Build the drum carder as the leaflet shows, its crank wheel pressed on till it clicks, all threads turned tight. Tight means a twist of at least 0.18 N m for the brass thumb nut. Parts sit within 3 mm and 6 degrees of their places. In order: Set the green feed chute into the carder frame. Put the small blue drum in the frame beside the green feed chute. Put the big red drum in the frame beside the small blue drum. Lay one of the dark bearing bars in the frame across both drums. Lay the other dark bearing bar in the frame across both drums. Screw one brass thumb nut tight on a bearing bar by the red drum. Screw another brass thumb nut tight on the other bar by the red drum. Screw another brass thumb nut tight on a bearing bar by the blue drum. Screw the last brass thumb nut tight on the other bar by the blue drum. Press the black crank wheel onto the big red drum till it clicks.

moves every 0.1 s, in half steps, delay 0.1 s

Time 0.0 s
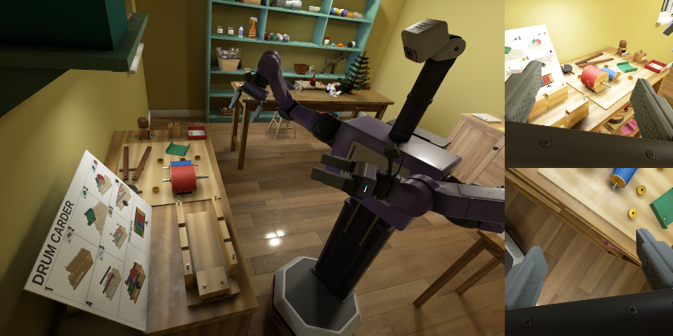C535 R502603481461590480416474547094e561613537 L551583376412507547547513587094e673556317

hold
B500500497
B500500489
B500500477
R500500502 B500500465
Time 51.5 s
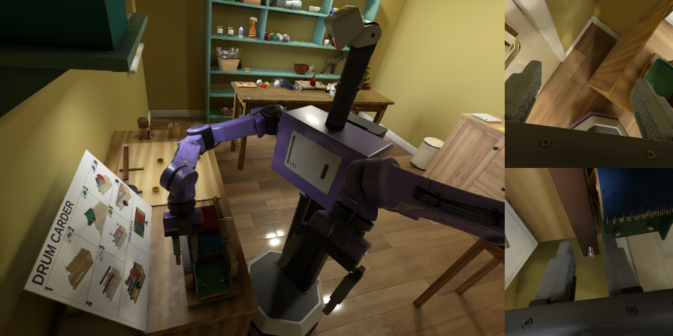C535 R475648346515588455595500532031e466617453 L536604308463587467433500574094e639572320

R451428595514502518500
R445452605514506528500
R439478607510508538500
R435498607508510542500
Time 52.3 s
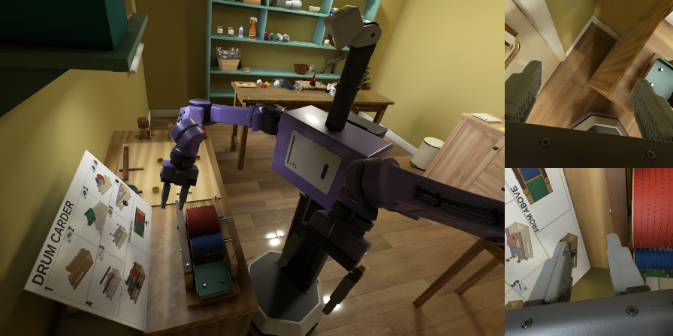C535 R456636381480592466592530527038e461603481 L536604308463587467433500574094e639572320

R407510609514500520500
R403510607518498512500
R401510603524498506500
R403510597532500498500
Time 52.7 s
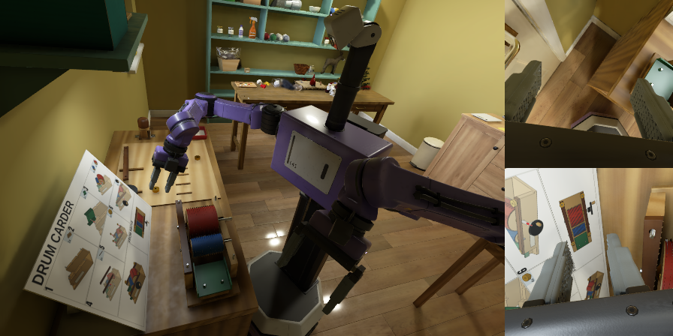C535 R440637401467591474587540529038e464602497 L536604308463587467433500574094e639572320

R409510589538502492500
R415510579542504486500
R421508571544504484500
R425506565546506484500
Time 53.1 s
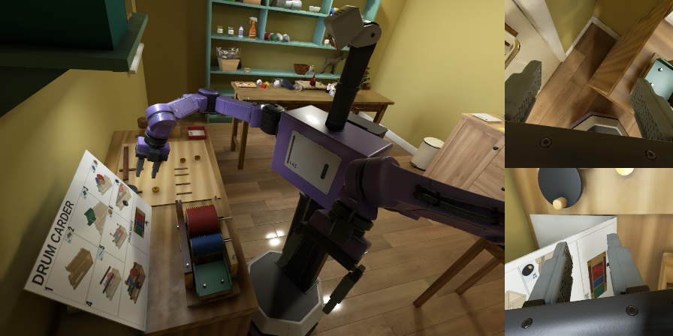C535 R424639418471596493589529536038e465599500 L536604308463587467433500574094e639572320

R427506565546506484500
R425514565544506486500
R419532569542504488500
R417554567536504494500
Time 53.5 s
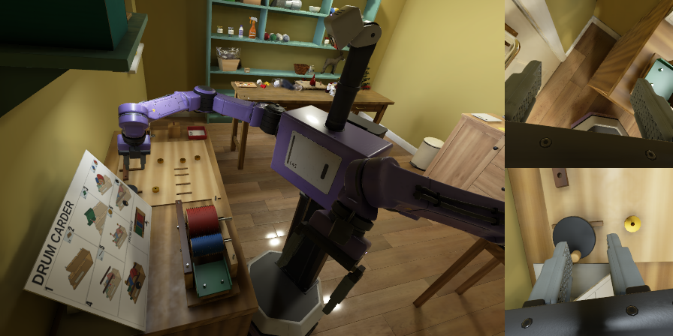C535 R411641430483596520592508539038e463594491 L536604308463587467433500574094e639572320

R421572561530502500500
R434574547522500504500
R452562535516498506500
R470542520
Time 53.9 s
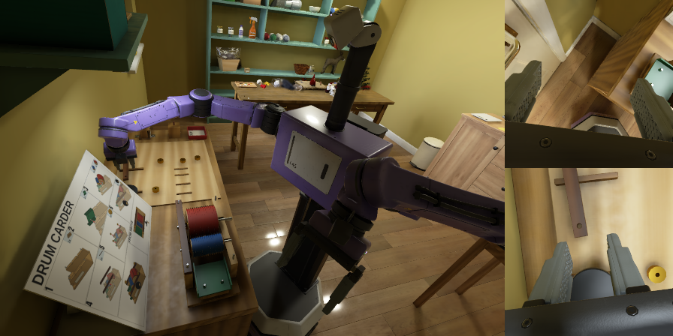C535 R397652441487591538593498538038e461596482 L536604308463587467433500574094e639572320

R486522508
R494508502
hold
R500500500
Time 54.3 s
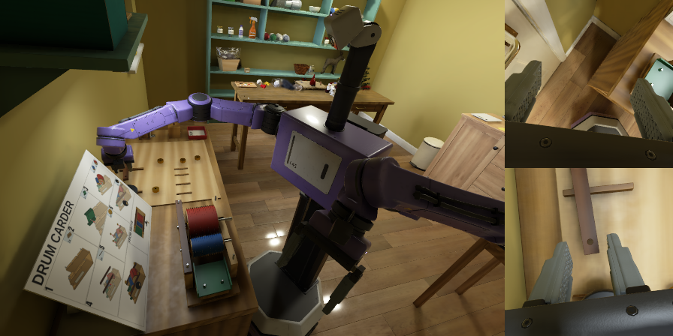C535 R393657444485590542592498538038e461599480 L536604308463587467433500574094e639572320

hold
R498506504
R496518510
R492532518
R490544522
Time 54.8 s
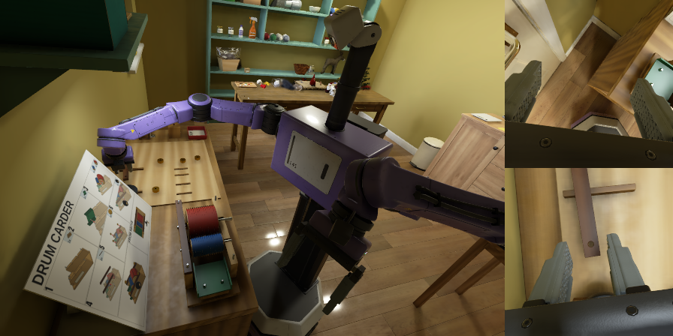C535 R393659445484590542592498538038e461600480 L536604308463587467433500574094e639572320

R490546522
R494540518
R496526512
hold
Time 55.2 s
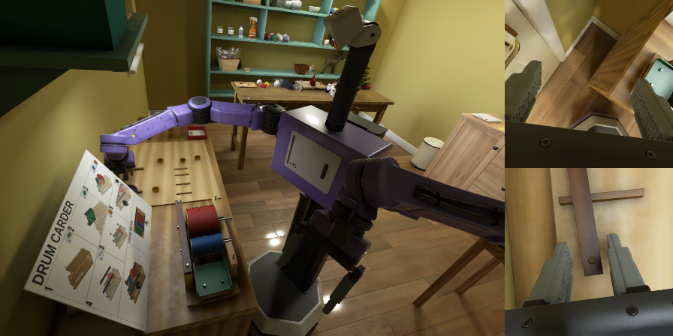C535 R391667448485590542592498538038e461603481 L536604308463587467433500574094e639572320

hold
hold
R500500500500500500473
hold
hold
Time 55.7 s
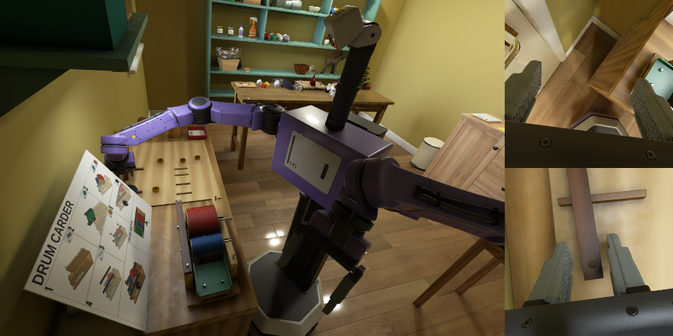C535 R391667449484590542592498538038e461604481 L536604308463587467433500574094e639572320

hold
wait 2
R502478500e502498508
R506452500
R512416504
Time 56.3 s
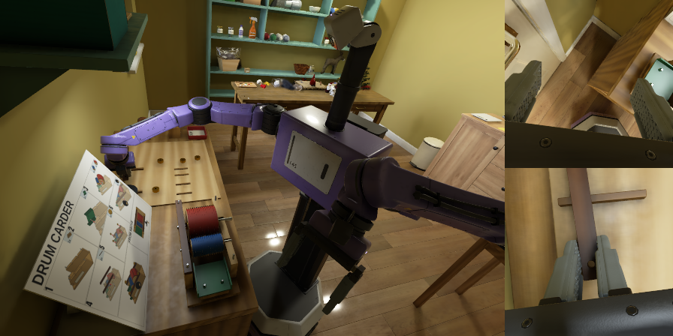C535 R391667449484590542592498538019e461604482 L536604308463587467433500574094e639572320

R520392506
R528376508500498498500
R536372508
R552380505
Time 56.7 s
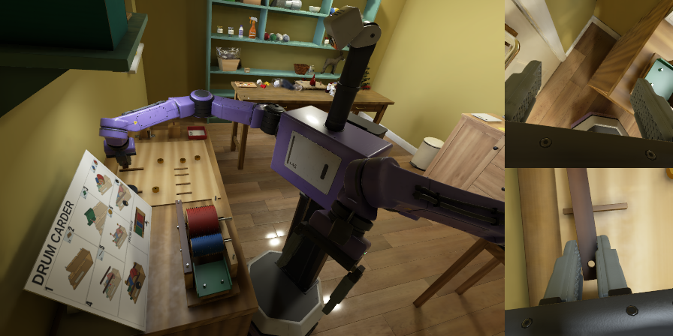C535 R394650449484590541592499539019e462596486 L536604308463587467433500574094e639572320

R572392501
R596416497500498498500
R614440493
R628464489
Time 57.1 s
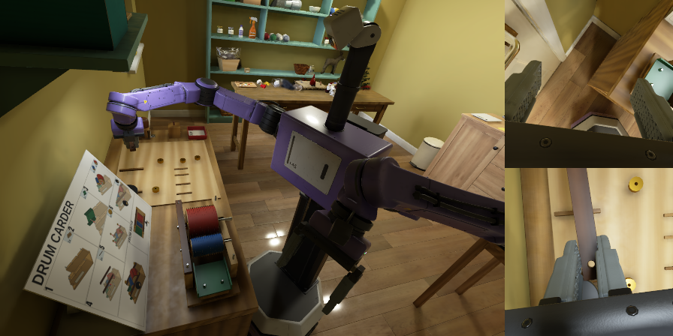C535 R406630449484590540592499540019e465587494 L536604308463587467433500574094e639572320

R634478485502498496500
R634486483500494494500e518474532
R634490483500488494500e520468528
R626490481498478492500e520468524
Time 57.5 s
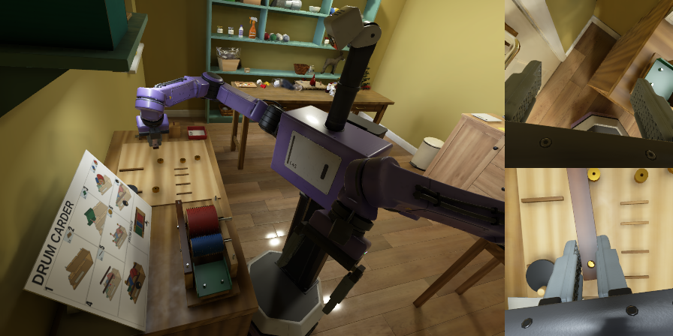C535 R428625446484590540591498542019e468583502 L536604308463587467433500574094e639572320

R612492481496468490500e516480520
R586494481494462486500
R560496481494458486500
R542498484494456486500
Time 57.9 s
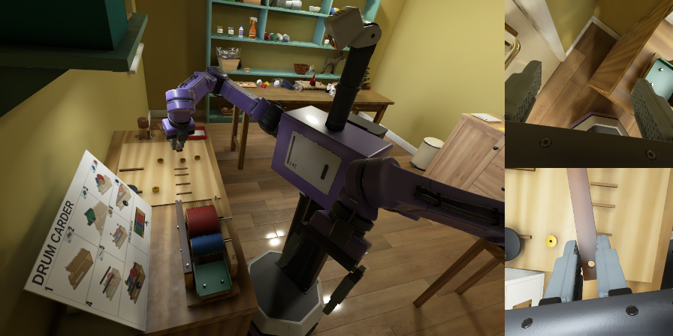C535 R448623443481592535582495557019e471580506 L536604308463587467433500574094e639572320

R534498484494454488500
R532496486494456488500
R532496486492456488500
R532496486492456488500
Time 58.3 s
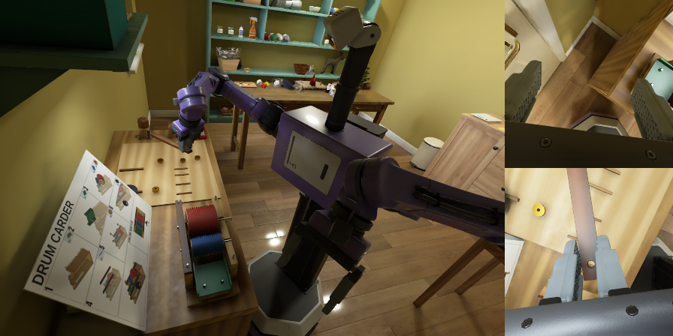C535 R455623440480595526563492578019e472581508 L536604308463587467433500574094e639572320

R532498484492456488500
R532496484494456488500
R532496486494456488500
R534496486494456488500
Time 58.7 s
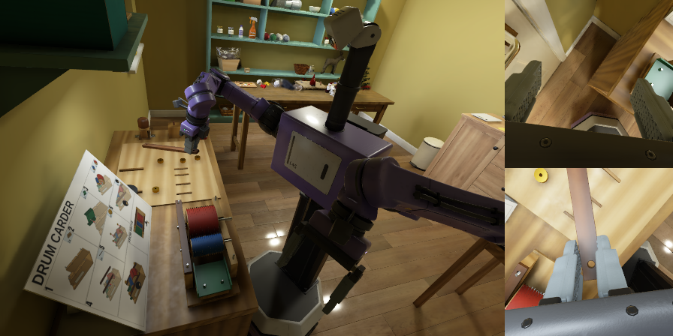C535 R460622437482597516539492592019e473583511 L536604308463587467433500574094e639572320

R534496486494456488500
R534496486494456488500
R532496486492456488500
R532496486492456488500
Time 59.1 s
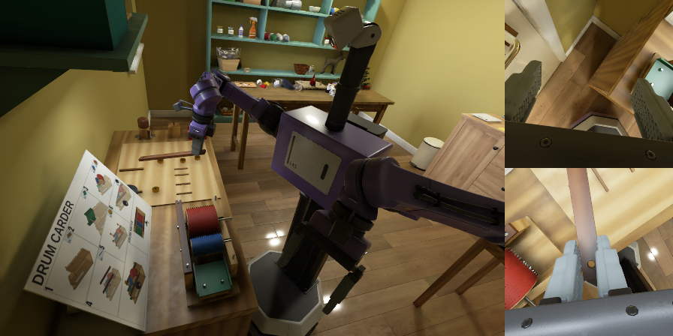C535 R466622434486599507512494599019e473584512 L536604308463587467433500574094e639572320

R534496486492456488500
R534496486494456488500
R534496486494456488500
R534496486492456490500
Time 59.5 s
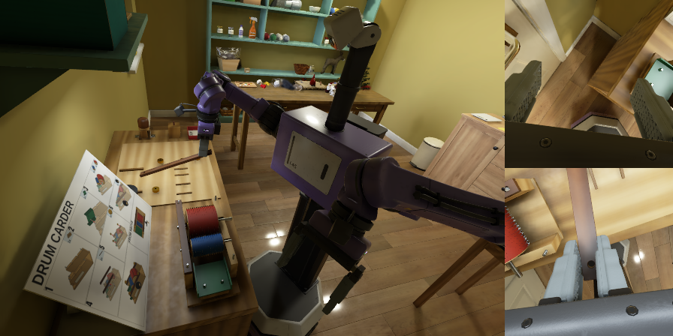C535 R472621431492600499484499599019e474584513 L536604308463587467433500574094e639572320

R532496484490456492500
R530496482490456494500
R528494480490456496500
R526494478488456498500
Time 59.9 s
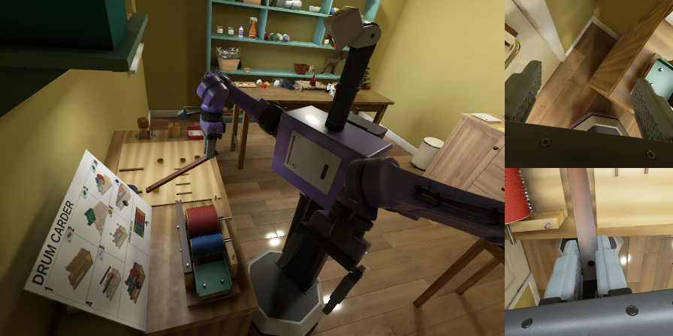C535 R478620428498600493457506590019e474585514 L536604308463587467433500574094e639572320

R526494476488456500500
R524494474486456504500
R522492472484456504500
R520492470484456506500
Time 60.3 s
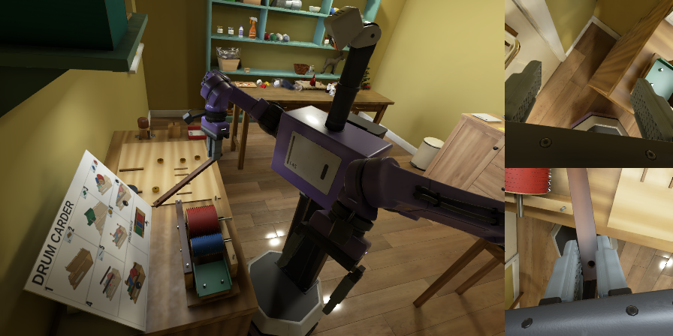C535 R482619424501599486434511575019e474584513 L536604308463587467433500574094e639572320

R520492470484456506500
R520494472484458506500
R522494472484458504500
R522494472484458504500
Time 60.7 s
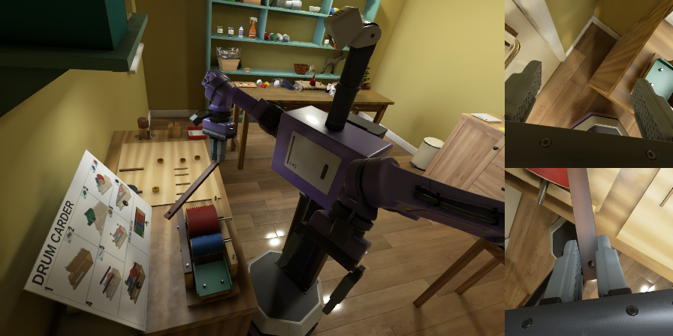C535 R486618418502597477416515553019e473584512 L536604308463587467433500574094e639572320

R522492472484456506500
R522492472484456506500
R522494472484456506500
R518502472484458506500
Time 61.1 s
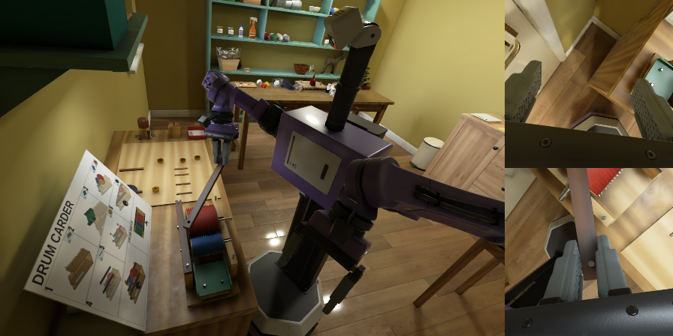C535 R490617413506595469405515527019e473583511 L536604308463587467433500574094e639572320

R514512474482458506500
R504530478482458508500
R496548484482458508500
R488568488482460510500
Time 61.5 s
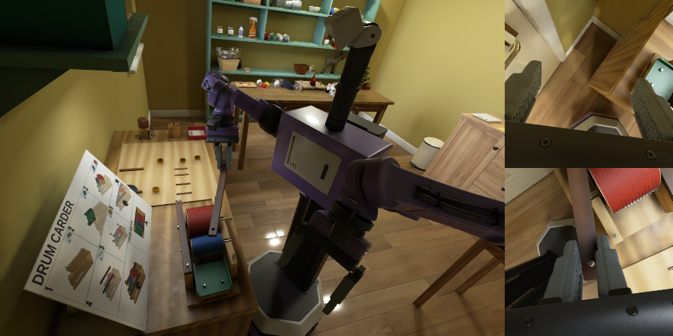C535 R492619408511592462401512500019e472585511 L536604308463587467433500574094e639572320

R482582490482464512500
R480588492482468512500
R482588494486472510500
R488576496490482506500
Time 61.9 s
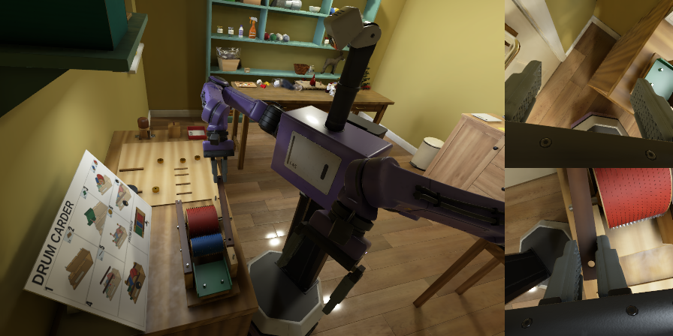C535 R489632406515588455403504475019e473591514 L536604308463587467433500574094e639572320

R494560498
R498536500
hold
hold
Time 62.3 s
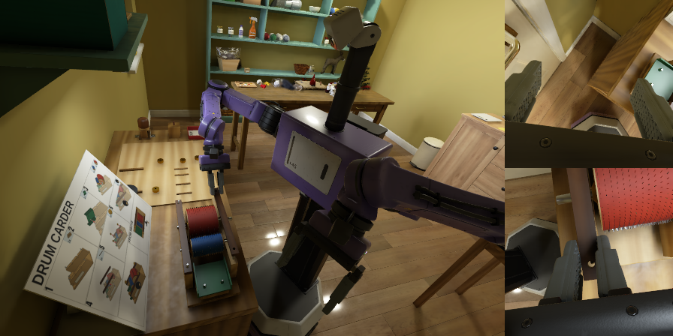C535 R488644406516587453405500467019e473595515 L536604308463587467433500574094e639572320

hold
R500508500
R500516500498500498500
R500524500
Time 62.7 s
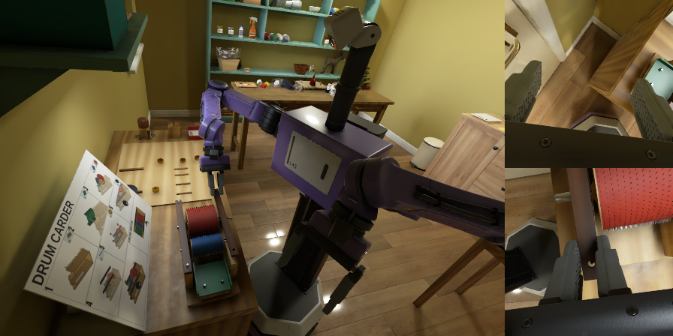C535 R488645406516587453405500468019e473595516 L536604308463587467433500574094e639572320

R500524500
R500522502498500500500
R502522502
R502520500
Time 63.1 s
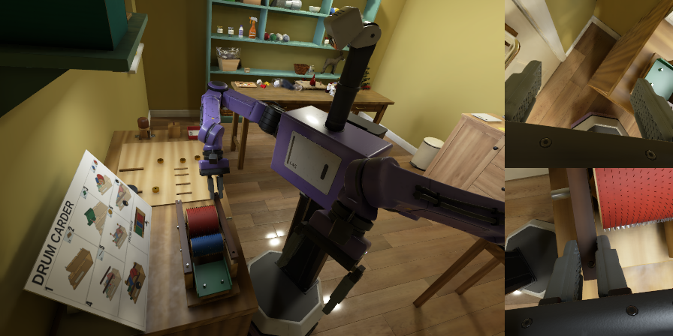C535 R488649406517586452405500468019e473596516 L536604308463587467433500574094e639572320

R500518500
R500512500
hold
hold
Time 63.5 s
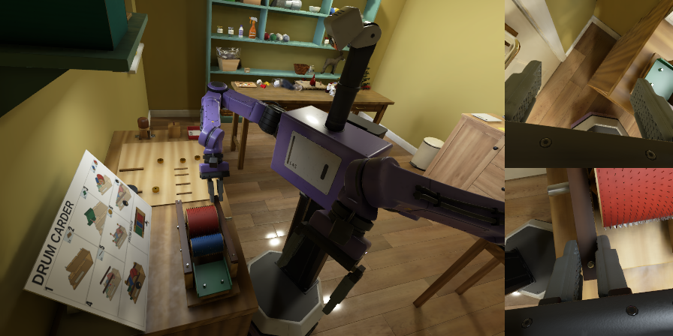C535 R488652406517586452405500468019e473597516 L536604308463587467433500574094e639572320

hold
R498500500500500500500
hold
hold
R500500500
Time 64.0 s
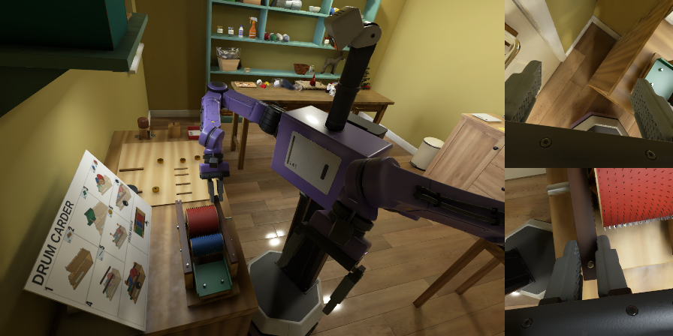C535 R488652406516586452405500468019e473597516 L536604308463587467433500574094e639572320

hold
R500500500500500500512
hold
hold
hold
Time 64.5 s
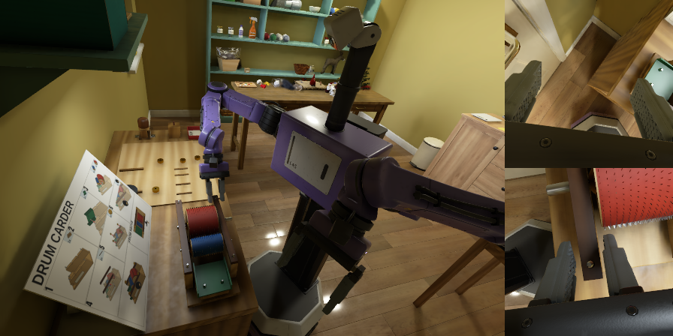C535 R488652406516586452405500467031e473597516 L536604308463587467433500574094e639572320

R500494504
R496480512
R484466526502498500500
R456460544504494504500
R431466561508490510500
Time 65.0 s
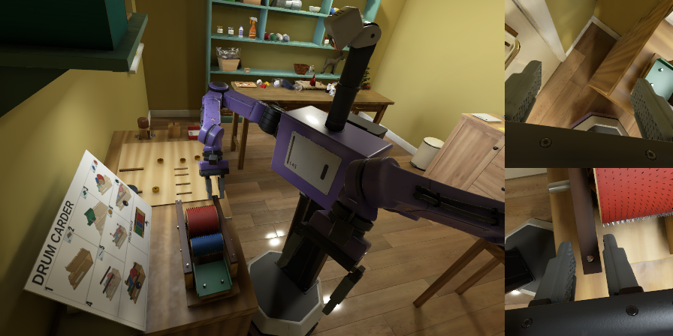C535 R487649408516586452406500467031e475597518 L536604308463587467433500574094e639572320

R413480567514490520500
R409492567518490528508
R413502561522492534500
R421508555522494538500
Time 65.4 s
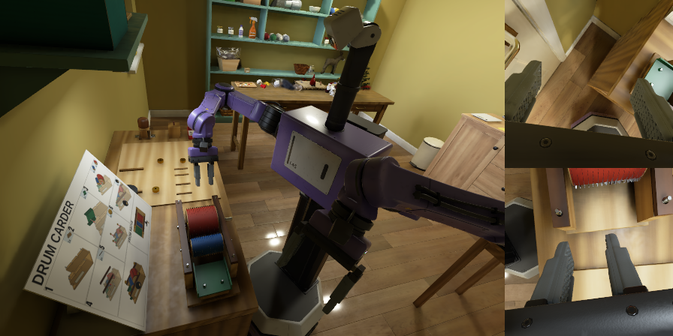C535 R473645419510591459408493462039e480600525 L536604308463587467433500574094e639572320

R425512553524496540500
R427512559524494540500
R427512573524490538500
R431514591526486534500
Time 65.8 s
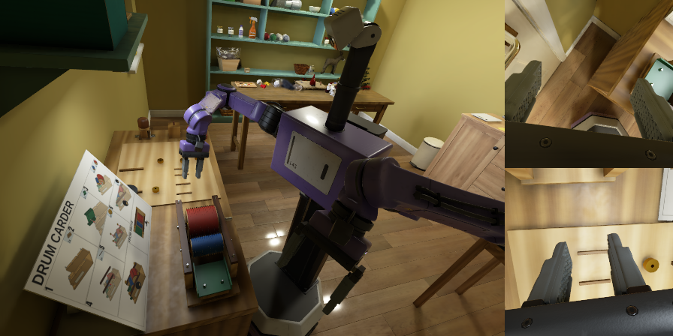C535 R460646429491596472413479456039e482601527 L536604308463587467433500574094e639572320

R439516609526482526500
R451516621524480518500
R469516628522476508500e583534557
R491518630520474498500
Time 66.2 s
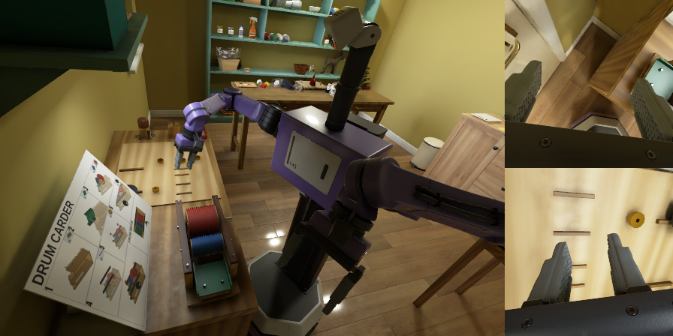C535 R449649447477596484422472444039e491607534 L536604308463587467433500574094e639572320

R517518628518472486500
R537518622516472476500
R551518615512472470500
R549522609512472470500
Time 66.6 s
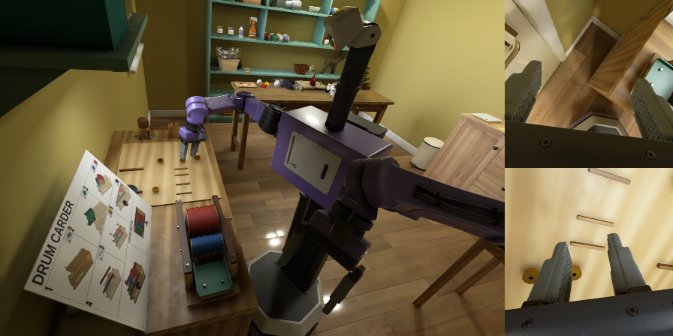C535 R451652469485598491431483429039e507612542 L536604308463587467433500574094e639572320

R527532608512474480500
R503538600514478490500
R487536580512484496500
R485526556510490500500
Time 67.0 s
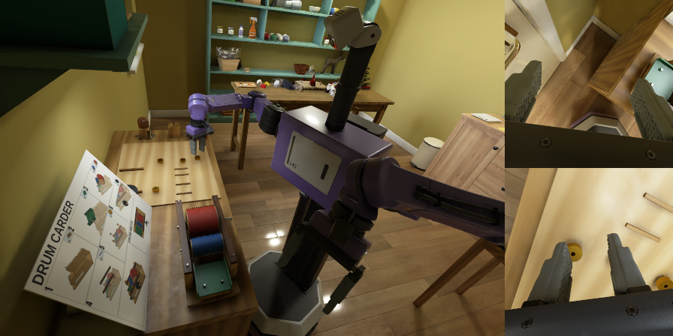C535 R457657488500600496442496419039e519610546 L536604308463587467433500574094e639572320

R490514528
hold
hold
hold
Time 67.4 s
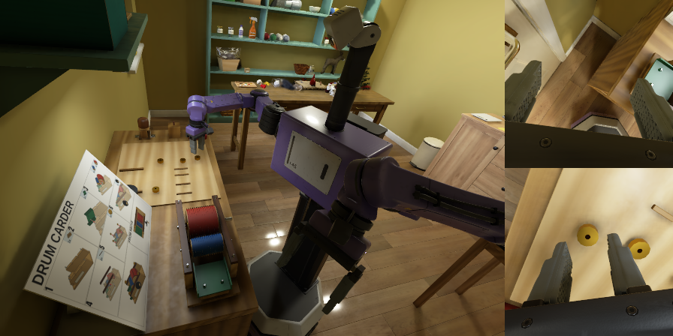C535 R455660495500600500446500416039e522609547 L536604308463587467433500574094e639572320

R500514502
R498530504
R500544504
R500550502
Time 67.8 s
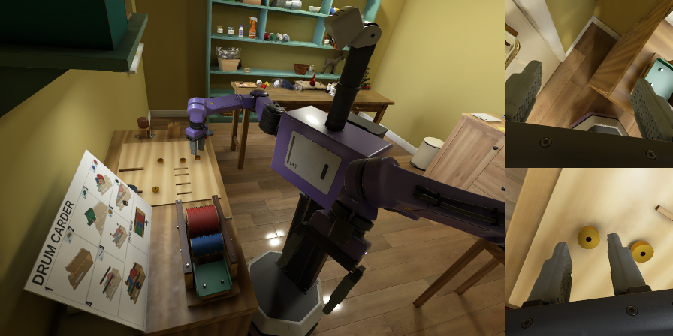C535 R455663496500600500446500416039e522609547 L536604308463587467433500574094e639572320

R500546500
R500536500
R500520500
hold
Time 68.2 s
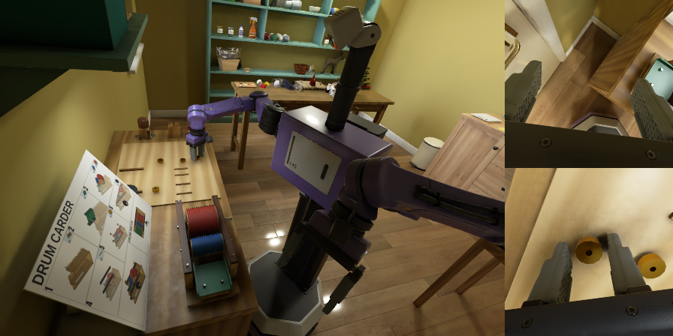C535 R455671496500600500446500416039e522611546 L536604308463587467433500574094e639572320

hold
hold
R500500500500500500478
hold
hold
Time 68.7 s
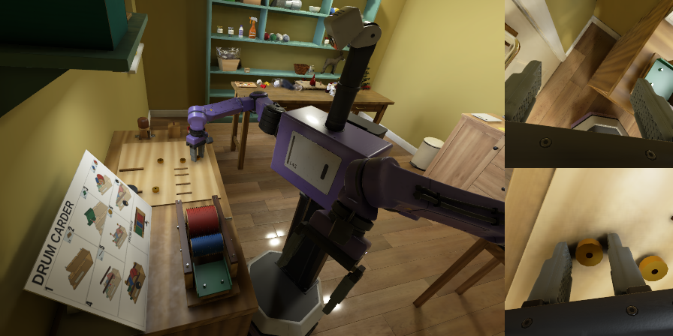C535 R455672496500600500446500416038e522611546 L536604308463587467433500574094e639572320

hold
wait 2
R502480494500496500500
R506460484500492500500
R514438460500482500500
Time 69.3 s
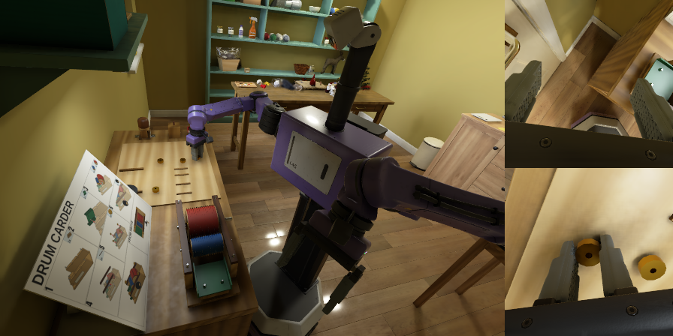C535 R455670496500600500447500415025e522611546 L536604308463587467433500574094e639572320

R517428436500472502500
R507432418500464508500
R491442410500462514500
R473458410500462520500
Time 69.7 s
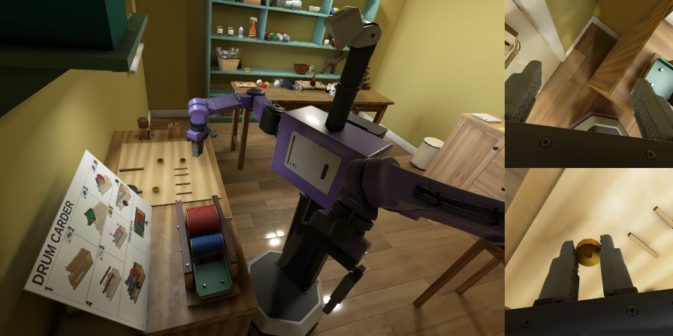C535 R457658484497600500462499408025e517608546 L536604308463587467433500574094e639572320

R461468414500464526500
R457474414498464528500
R459476412498464528500
R471474404498462524500
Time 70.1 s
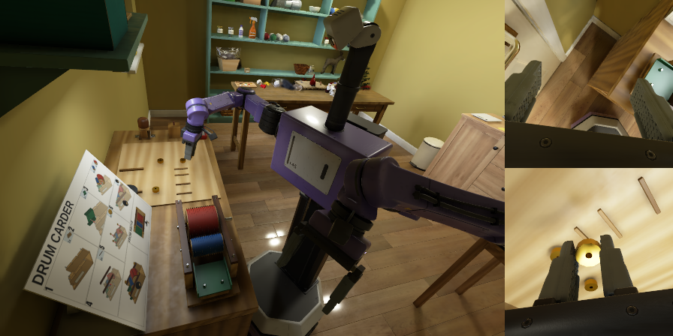C535 R450652469482598499484496401025e504607542 L536604308463587467433500574094e639572320

R487472396498460518500
R507472390498458512500
R525472388498456508500
R543472390500456502500
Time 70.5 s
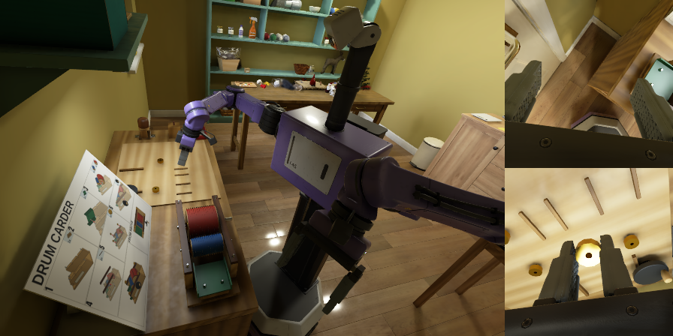C535 R448648450473596493509495401025e491604535 L536604308463587467433500574094e639572320

R557472395502456498500
R569472411506458492500
R577474425510458488500
R583476443514460482500
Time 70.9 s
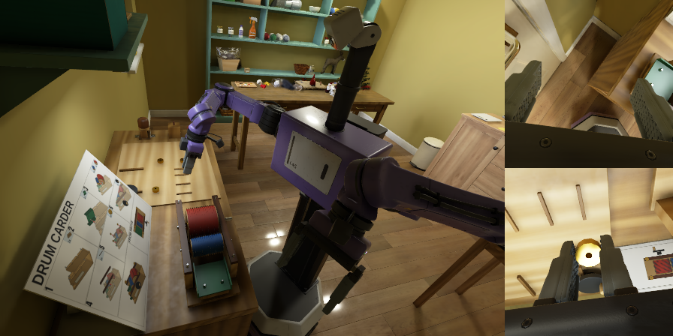C535 R458643432477597488535497407025e479599523 L536604308463587467433500574094e639572320

R588476457516462480500
R592478467518466478500
R592480469518466478500
R584486457516466480500
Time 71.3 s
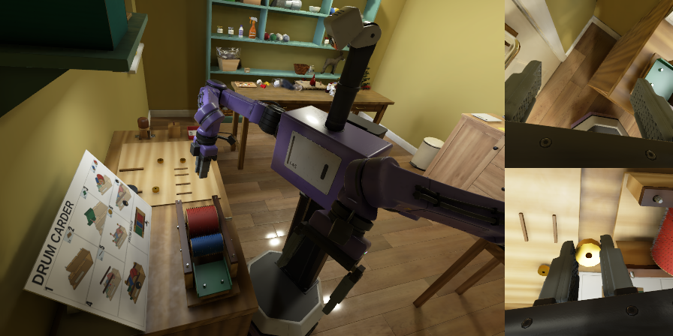C535 R473639424491599494556500417025e471594512 L536604308463587467433500574094e639572320

R571496441512466486500e465484408
R553514431508468492500e469492406
R539532434504474496500
R522542454500482498500
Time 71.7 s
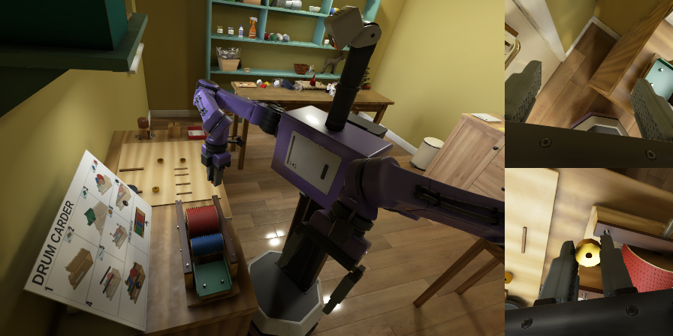C535 R485639413499600500572501430025e465590496 L536604308463587467433500574094e639572320

R510544478
R500530496
hold
hold
